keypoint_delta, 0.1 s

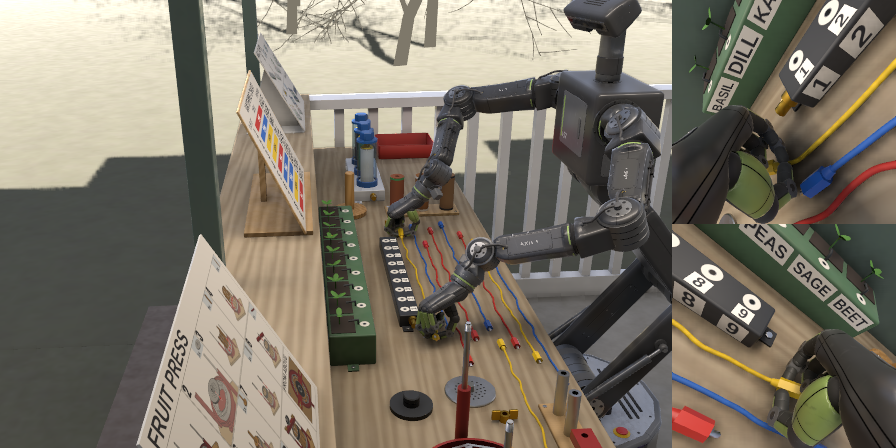R 176 885 1932, 0 100 0, -100 0 -4, 2, tips 19 35 105, 18 58 108, 7 45 62, -10 43 55, -22 42 51. L 209 884 1371, 1 94 -34, 100 1 4, 0, tips 18 -39 107, 20 -52 108, 6 -45 63, -10 -43 55, -22 -42 51. Base. Camera 886, -1 40 92, 100 2 0

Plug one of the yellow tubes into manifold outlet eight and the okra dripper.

R500502500496500499505500499t500499500i500501500m500500499r500500500l500499500 L501503500500500500500500500t500504499i499493499m500502507r500503505l501501502 B500500500
